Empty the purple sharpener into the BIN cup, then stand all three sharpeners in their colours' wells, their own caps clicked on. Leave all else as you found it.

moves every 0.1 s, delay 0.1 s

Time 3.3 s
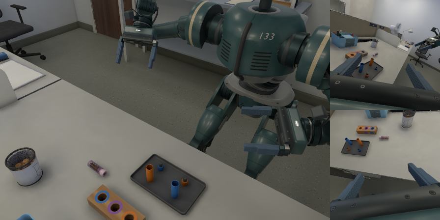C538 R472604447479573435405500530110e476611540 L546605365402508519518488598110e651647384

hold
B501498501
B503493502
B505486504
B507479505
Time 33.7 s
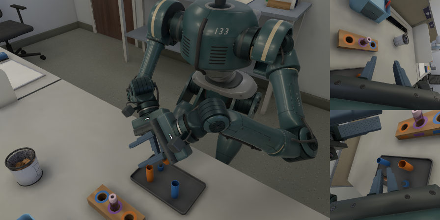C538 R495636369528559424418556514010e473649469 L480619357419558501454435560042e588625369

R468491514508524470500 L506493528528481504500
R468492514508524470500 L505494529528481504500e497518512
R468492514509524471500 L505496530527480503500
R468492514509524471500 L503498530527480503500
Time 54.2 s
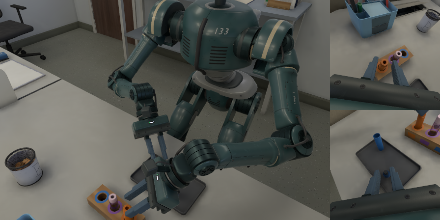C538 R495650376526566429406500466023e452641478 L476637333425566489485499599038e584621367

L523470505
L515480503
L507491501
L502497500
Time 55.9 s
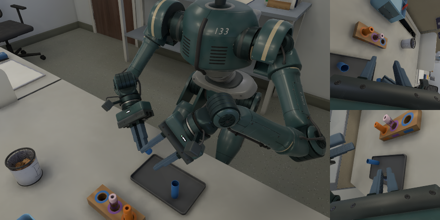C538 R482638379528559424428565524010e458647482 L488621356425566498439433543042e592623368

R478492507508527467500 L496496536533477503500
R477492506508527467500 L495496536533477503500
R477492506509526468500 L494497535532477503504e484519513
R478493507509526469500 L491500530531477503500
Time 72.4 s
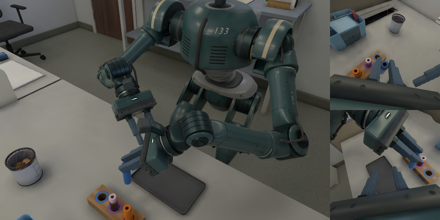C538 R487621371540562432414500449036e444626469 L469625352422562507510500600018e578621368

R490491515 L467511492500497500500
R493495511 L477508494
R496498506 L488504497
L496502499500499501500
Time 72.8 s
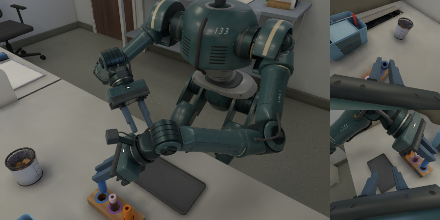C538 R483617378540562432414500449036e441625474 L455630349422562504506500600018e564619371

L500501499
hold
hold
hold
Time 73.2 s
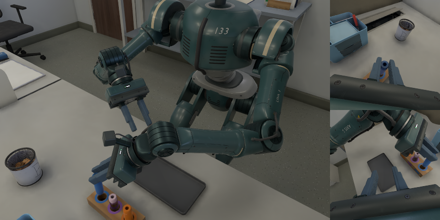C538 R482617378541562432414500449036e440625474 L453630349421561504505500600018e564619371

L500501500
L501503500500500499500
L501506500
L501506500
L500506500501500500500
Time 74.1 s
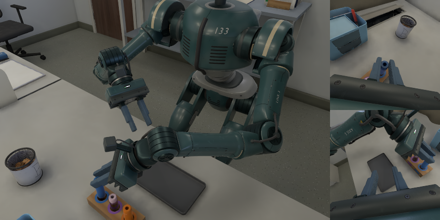C538 R483617378541562432414500449036e440625474 L454634349422562504505499600018e564620372

L500506501
L500507501
L500507500
L500506500e499505503
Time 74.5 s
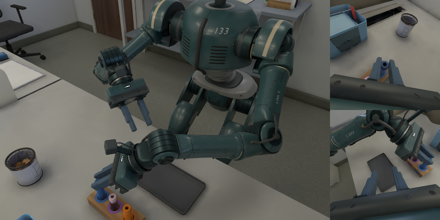C538 R483617378541562432414500449036e440625474 L454637349422562504505500600018e564621372

L500505500
L500505500
L500506500
L500506500
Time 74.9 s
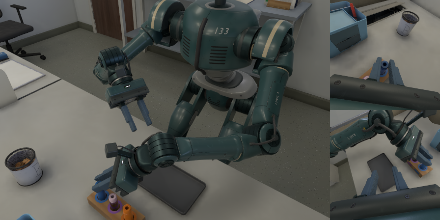C538 R483617378541562432414500449036e440625474 L454639349422562504505499600018e564623373

L500504500
hold
hold
hold
L500500500500500500514
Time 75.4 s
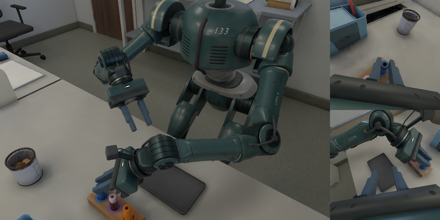C538 R483617378541562432414500449036e440625474 L454641349422562504505499600018e564624373

hold
hold
hold
L501498500
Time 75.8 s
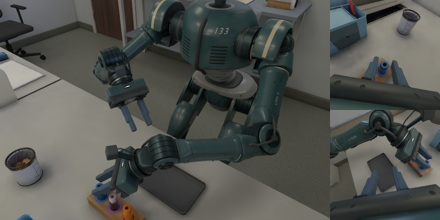C538 R483617378541562432414500449036e440625474 L454641349422562504505499600032e564624373

L503494500
L506491499
L508488499
L509486500500500500503
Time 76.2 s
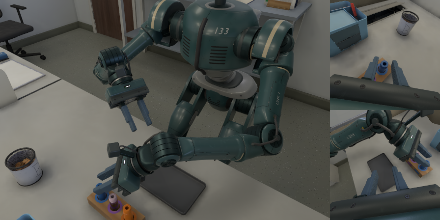C538 R483617378541562432414500449036e440625474 L456638348422562504505499600032e566623373

L511483500
L515479500
L520471500
L524465499500500500505
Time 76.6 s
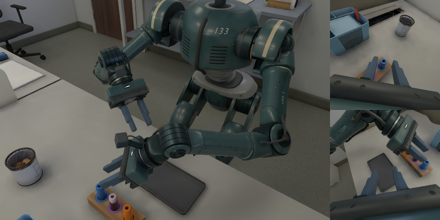C538 R483617378541562432414500449036e440625474 L461630348422562504505499600035e570621370

L526462499
L524466500
L518472500
L512482500
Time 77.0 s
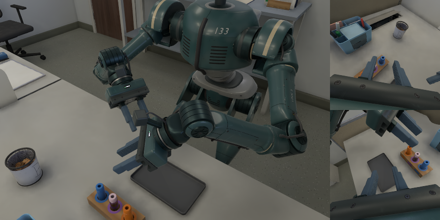C538 R483617378541562432414500449036e440625474 L471615348421562504504500600040e577616366

L506492500
hold
L500500500
hold
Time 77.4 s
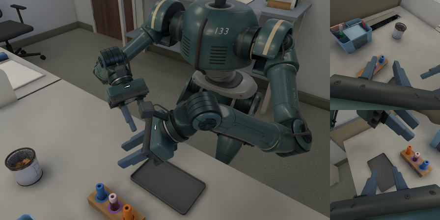C538 R483617378541562432414500449036e440625474 L474611348422562504505499600040e579614365

hold
hold
hold
hold
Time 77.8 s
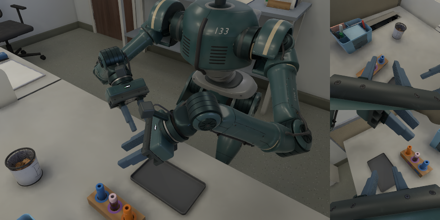C538 R483617378541562432414500449036e440625474 L474611348422562504505499600040e579614365

hold
hold
hold
hold
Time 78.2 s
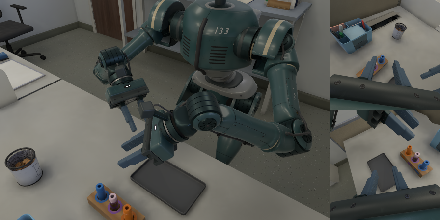C538 R483617378541562432414500449036e440625474 L474611348422562504505499600040e579614365

done
